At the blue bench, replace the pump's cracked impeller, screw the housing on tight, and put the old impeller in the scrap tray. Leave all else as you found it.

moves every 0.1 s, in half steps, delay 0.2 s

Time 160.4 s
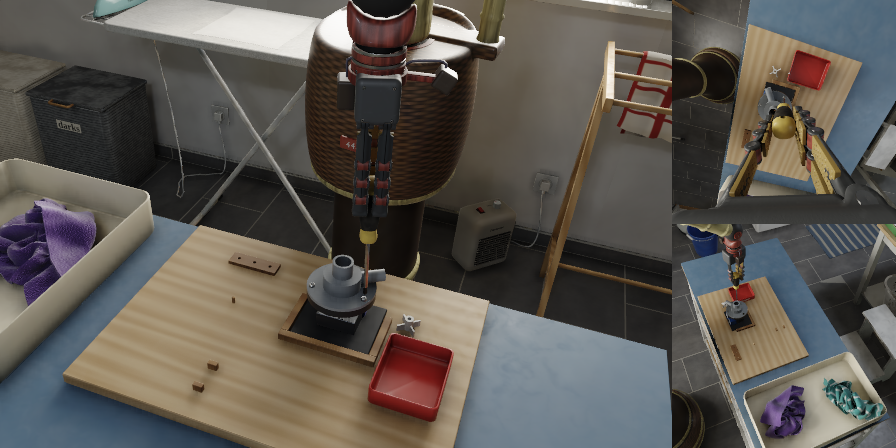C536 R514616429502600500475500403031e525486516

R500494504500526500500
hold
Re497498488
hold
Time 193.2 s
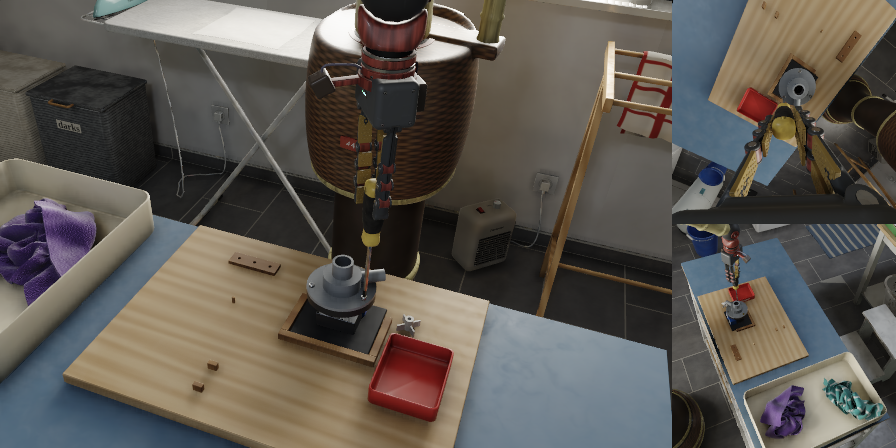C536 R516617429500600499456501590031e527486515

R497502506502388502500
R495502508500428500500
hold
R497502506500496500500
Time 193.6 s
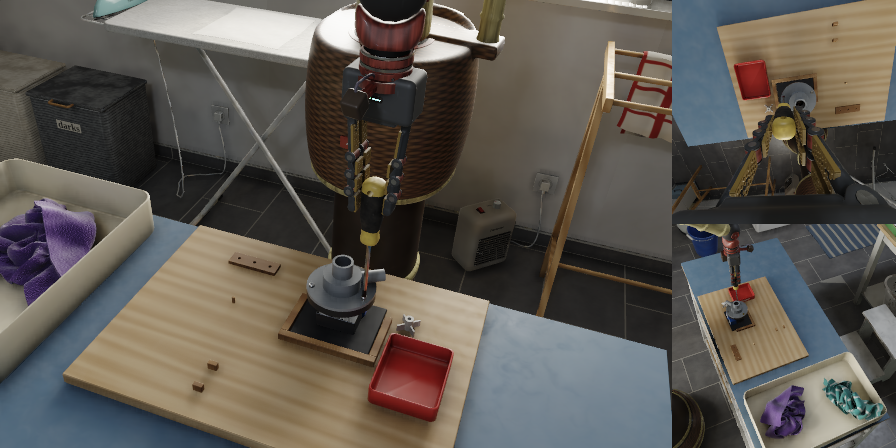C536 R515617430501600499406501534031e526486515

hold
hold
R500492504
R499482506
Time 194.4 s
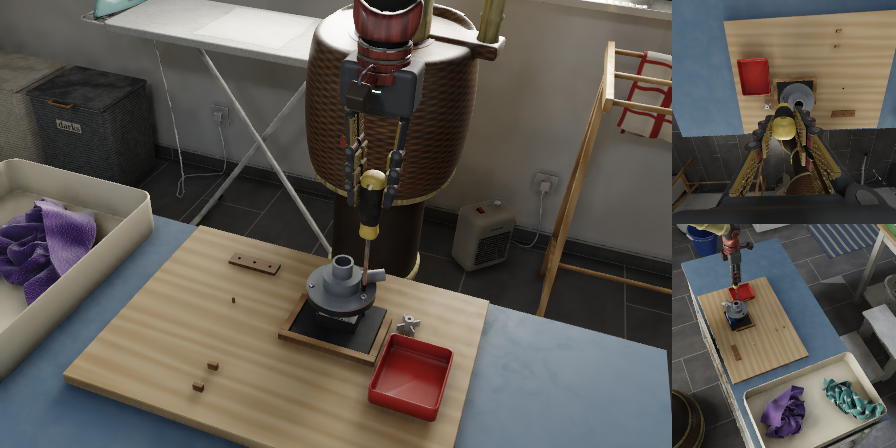C536 R515612430500600500411500546031e526484517

R489492489502608500500
R487492489500614500500
R485494492500616500500
R482494496500614500500
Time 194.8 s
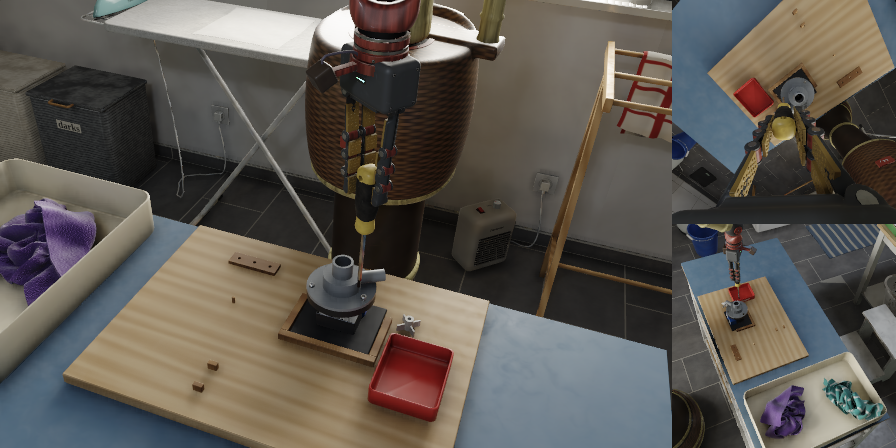C536 R513611427500600501462500593031e526485516

R484496496500614502500
R484494496500616502500
R480494496500616500500
R480496498500616500500
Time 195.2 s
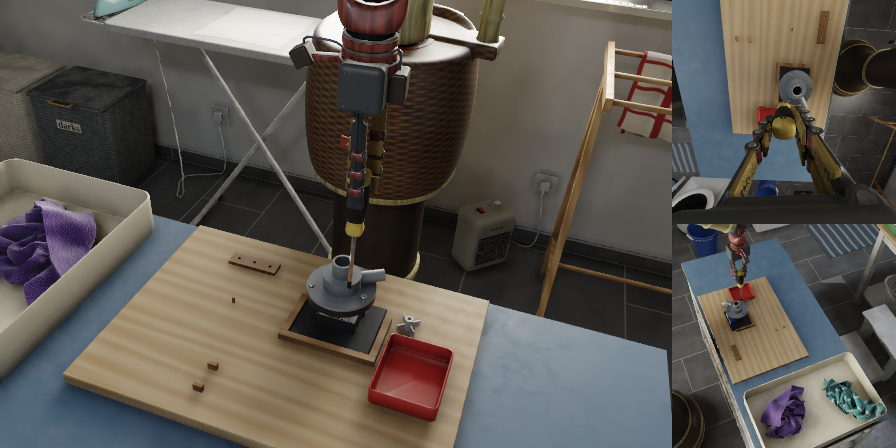C536 R510611426500600501546500589031e524486514

R478496502500616500500
R477496504500614500500
R477496506500614500500
R479496510500616500500
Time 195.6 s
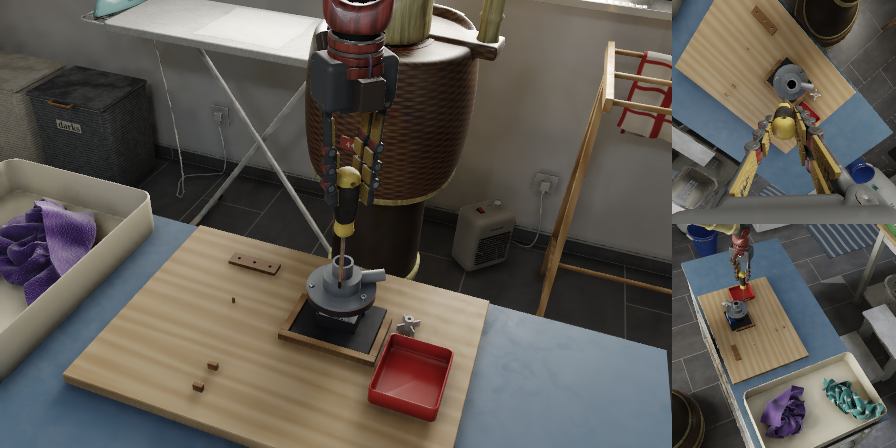C536 R505611425500600500597499522031e522487514

R479496512500616500500
R480496514500616500500
R480496516500616500500
R482496516500614500500
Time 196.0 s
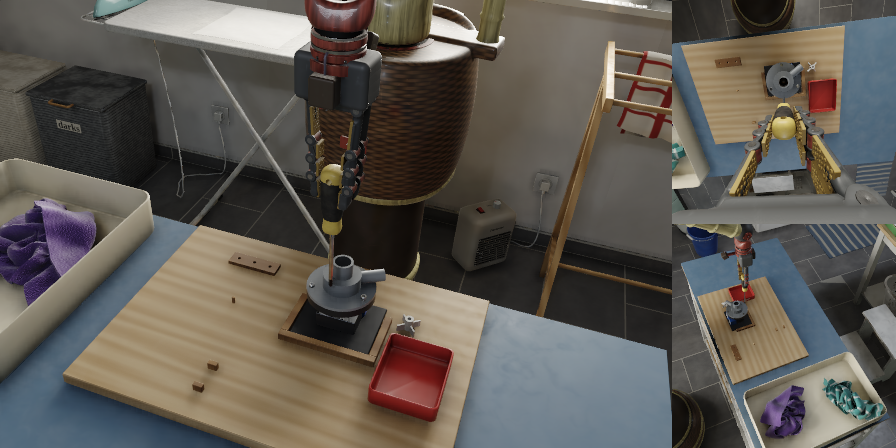C536 R501611427501600500580500440031e520487515

R484496518500614500500
R488496521500616500500
R488496519502616500500
R490496519502616500500
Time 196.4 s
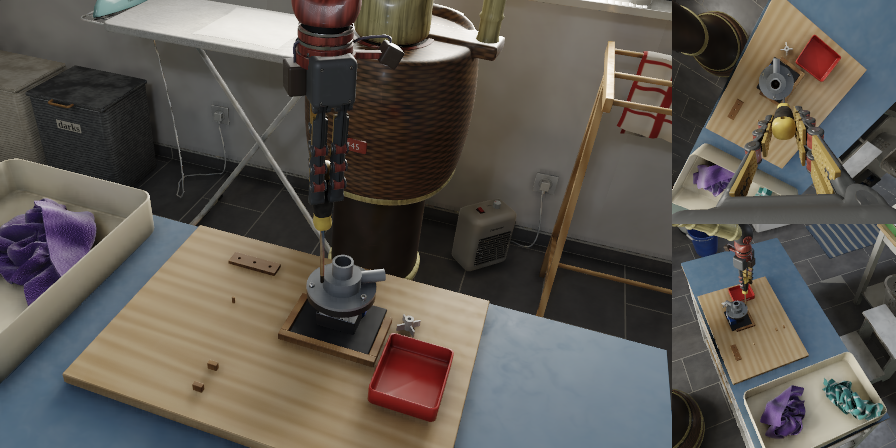C536 R498611430500600500506500400031e519485517

R492496521500616500500
R494496521500616500500
R496494522500616500500
R498496524500612500500
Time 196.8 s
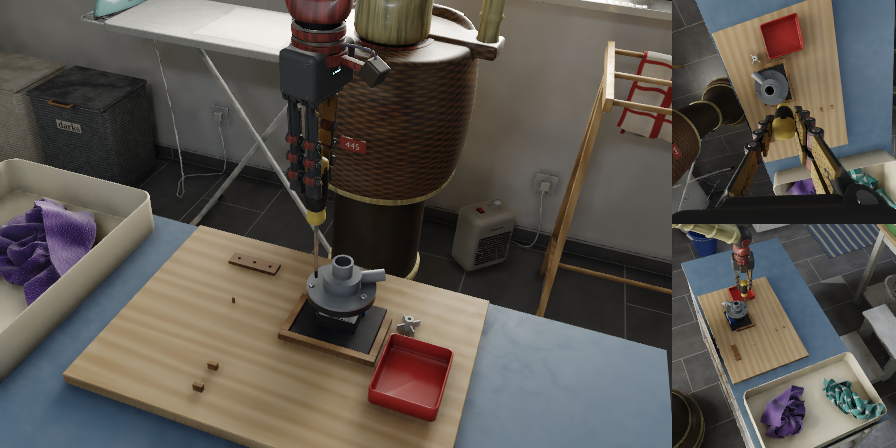C536 R496611434500600500421500439031e518484519

R502496518500596502500
R499496512502576500500
R499498510500544500500
hold
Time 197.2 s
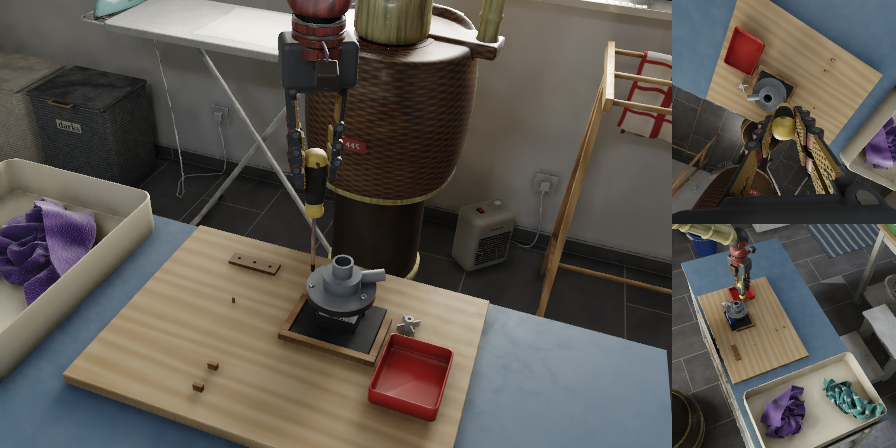C536 R496611437500600500400500496031e519483521

R500496504500502500500
hold
hold
R500518504
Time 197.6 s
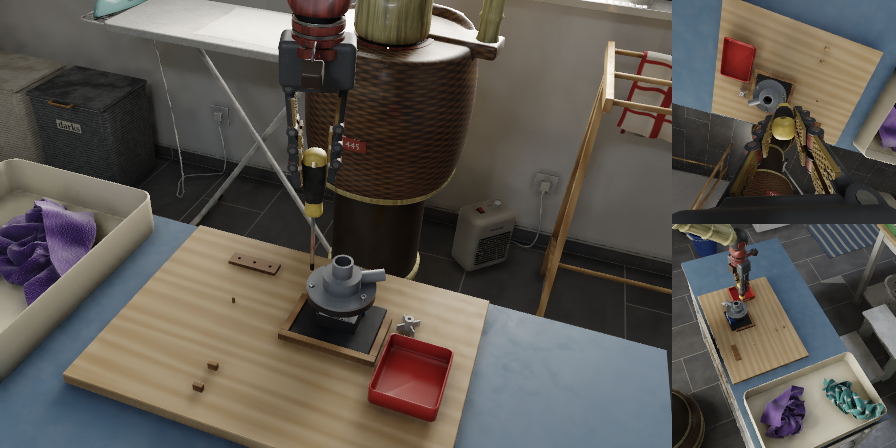C536 R496611437500600500400500503031e519482522

R500536504
R500538504
R498524504498492500500
R495510506498450500500
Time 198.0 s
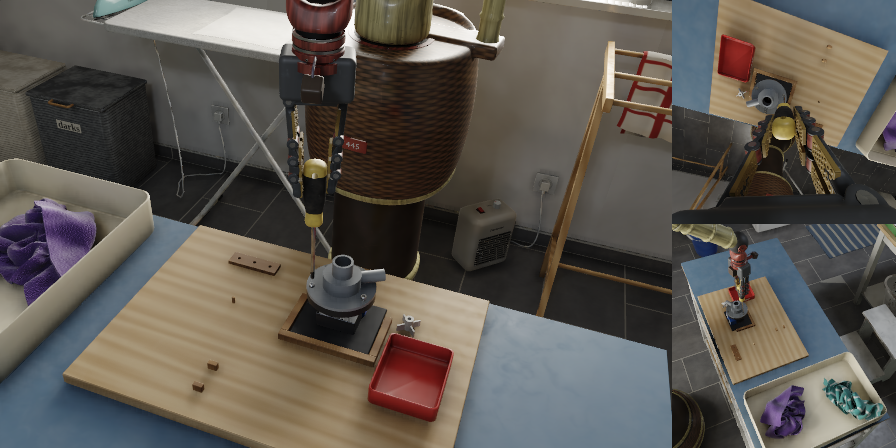C536 R496617437500600501400500503031e518485519

R495506506500406500500
R493506505500384500500
R491506505500380500500
R492506503500380500500
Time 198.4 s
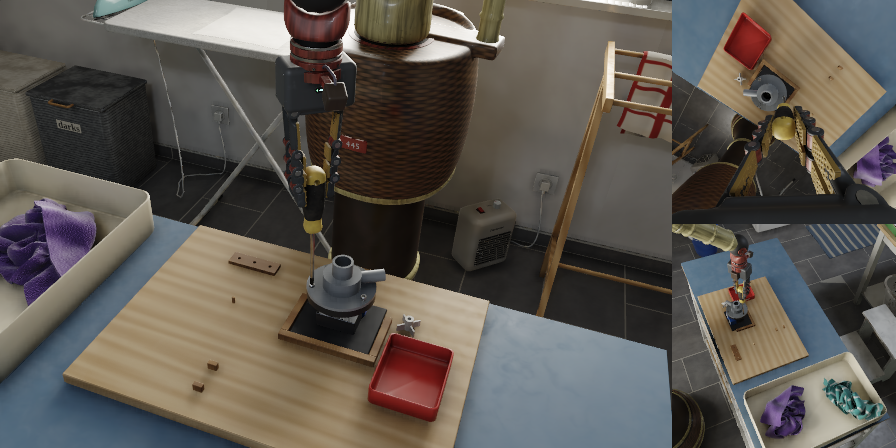C536 R495618437500600499415500447031e517486519

R496506502500380502500
R498506500500378502500
R498504500500378502500
R500504500500380502500
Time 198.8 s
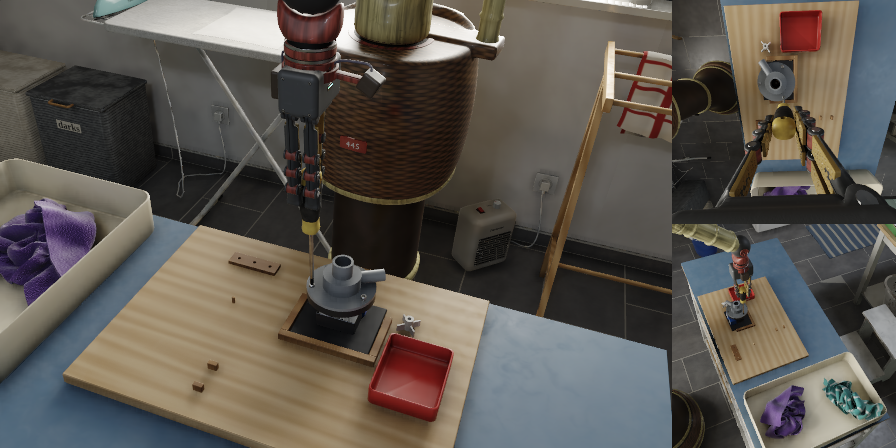C536 R494618436501600500488500401031e517486518

R502504498500380502500
R504504498500378502500
R502504502498378500500
R504504504498380500500
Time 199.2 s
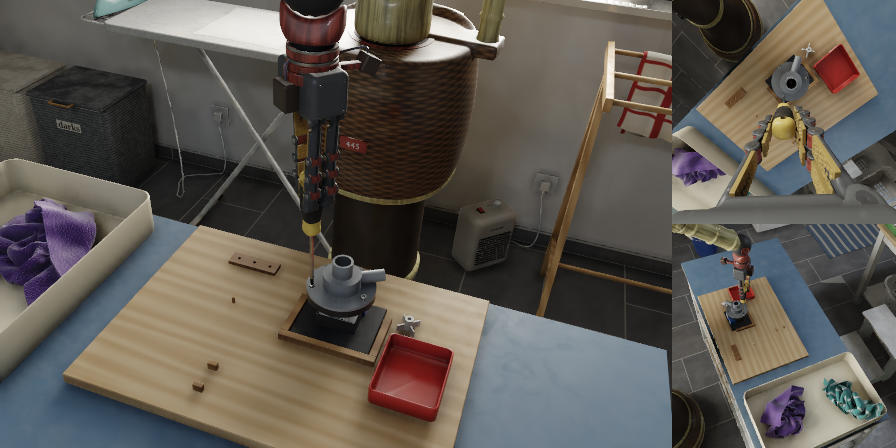C536 R495618435500600501570500428031e517487517

R504504504498380500500
R506504503500378500500
R506504503500378500500
R505504509498380500500
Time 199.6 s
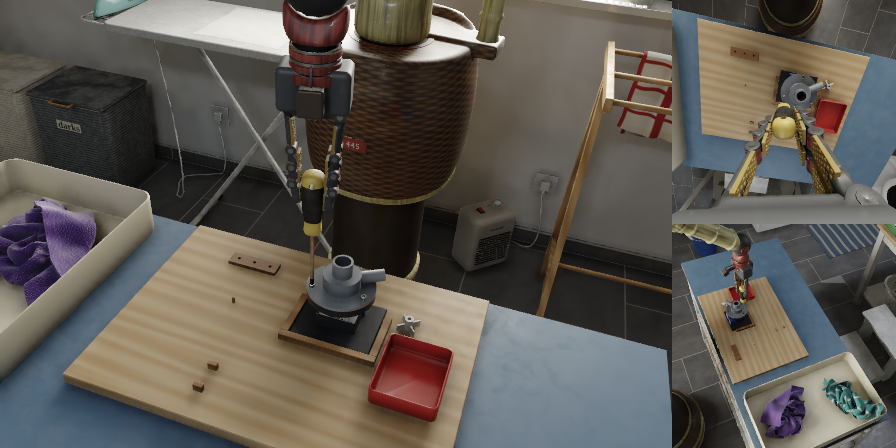C536 R496618434501600501599499510031e517487516

R505504509498380500500
R505504511498380500500
R505504509500380500500
R503504510500378500500
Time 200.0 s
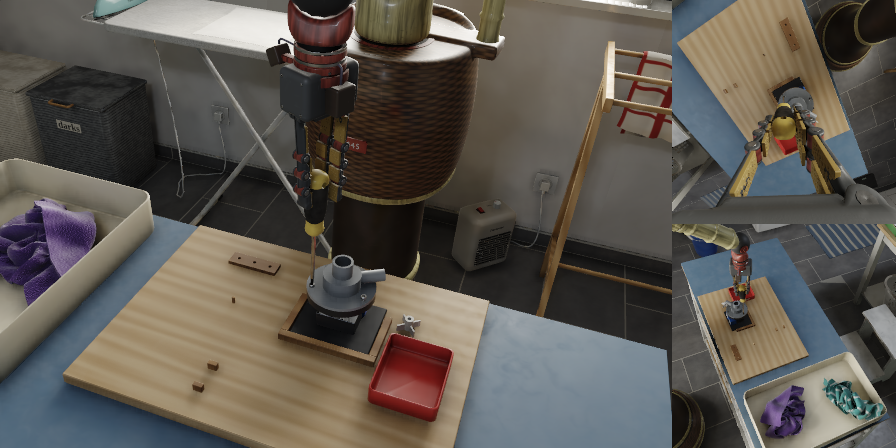C536 R497618435500600500555500584031e518487517

R503504512500378500500
R499504512500380498500
R497504512500380498500
R495504512500380498500
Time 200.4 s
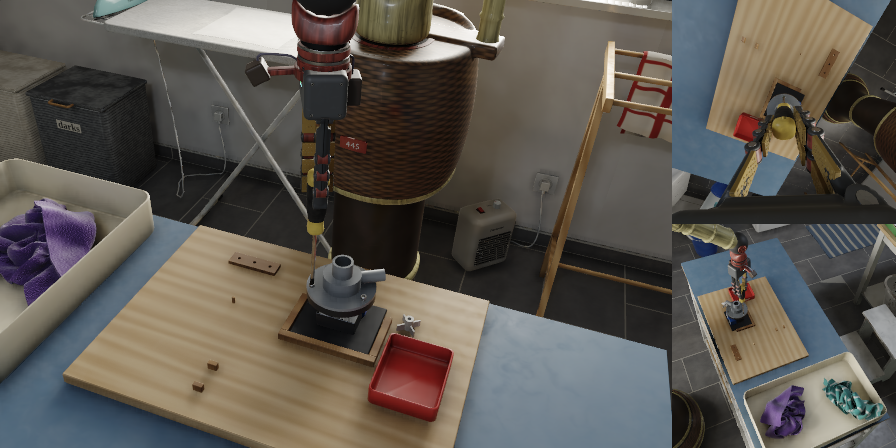C536 R497618436500600500458500591031e518486518

R495504510500386500500
R497504508500428500500
R499504506500474500500
R499504506
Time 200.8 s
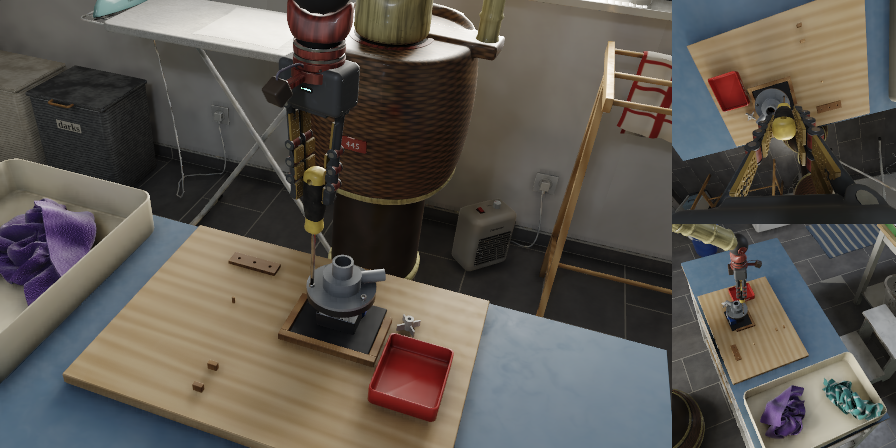C536 R496618437500600500412500548031e518486519

hold
R499502506
R499492506
R500482504500508500500
R500480504500550500500
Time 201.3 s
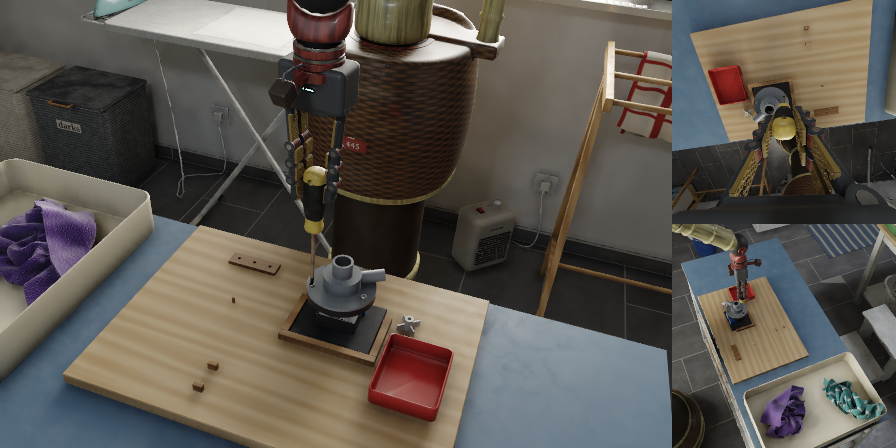C536 R496618437500600500412500547031e518486519

R502488502500594500500
R502496498502614500500
R500496496502618500500
R500496498500620500500
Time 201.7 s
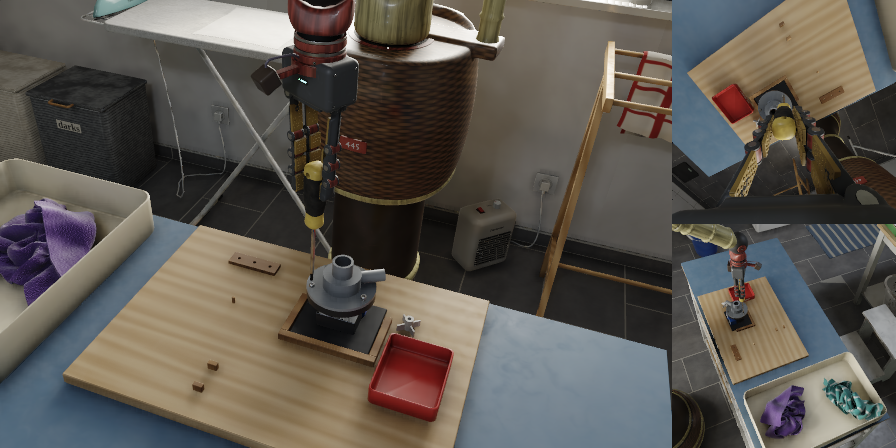C536 R497616437500600500452500588031e518485519

R498496502498620500500
R498496500500620500500
R498496502500620500500
R496496500500618500500
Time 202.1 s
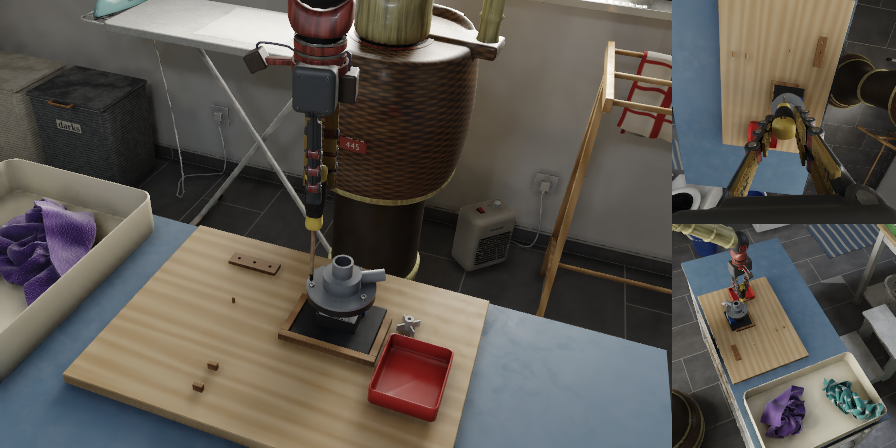C536 R497616436500600500549499587031e518485519

R496496500500618500500
R496496498502620500500
R496496504500620500500
R494496503500620500500
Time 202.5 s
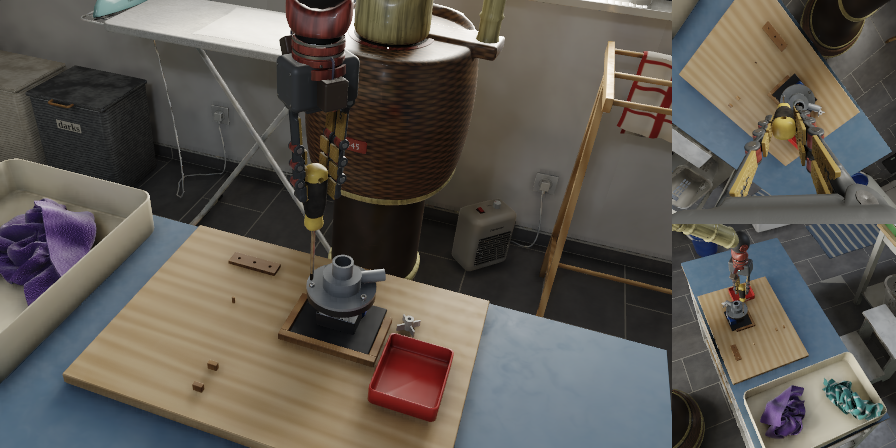C536 R496616435500600501599500517031e518486518

R493496505500620500500
R495496506500620500500
R495496506500620500500
R497496506500620500500
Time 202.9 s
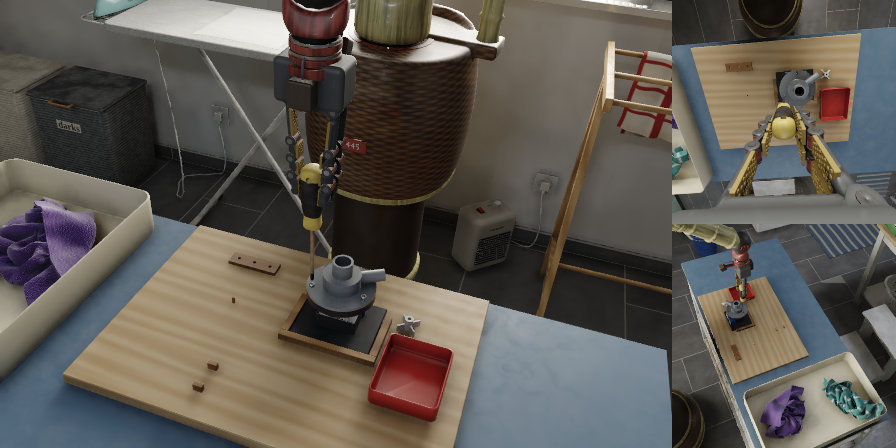C536 R495616435500600500581500442031e517486518

R497496506500620500500
R497496508500618500500
R497496508500618500500
R499496508500620500500
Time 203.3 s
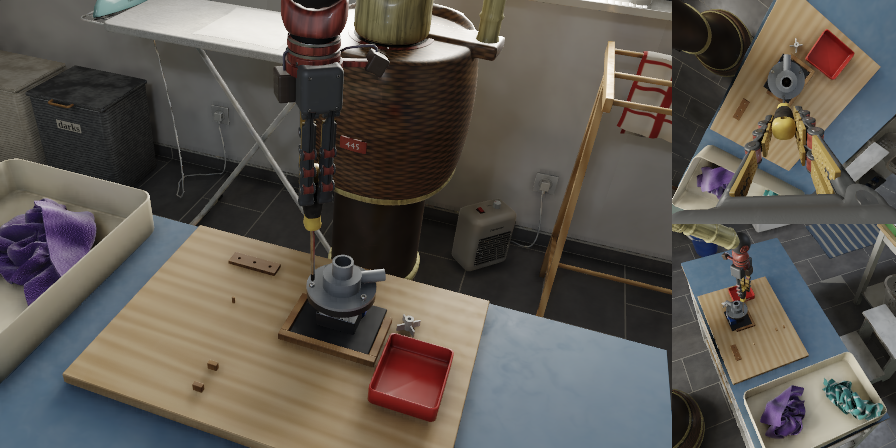C536 R495616436500600500506500400031e517486519

R501496506500612500500
R502496504500570500500
R500496502500526500500
Re495496485
